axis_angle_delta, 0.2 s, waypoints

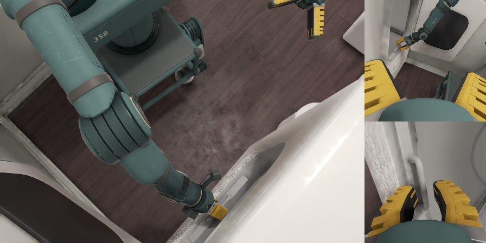R 667 -124 490, 62 31 -72, 72 14 68, 27. L 403 272 766, 28 -94 -19, -93 -32 20, 87. Camera 560 -169 1435, -17 12 -98, 59 80 0

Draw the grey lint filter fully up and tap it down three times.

right position: 1.2 0.7 -1.5; rotation: 0.08 -0.73 -0.68 0.2; gripper: 2.5
left position: 0.0 0.0 0.0; gripper: 8.7
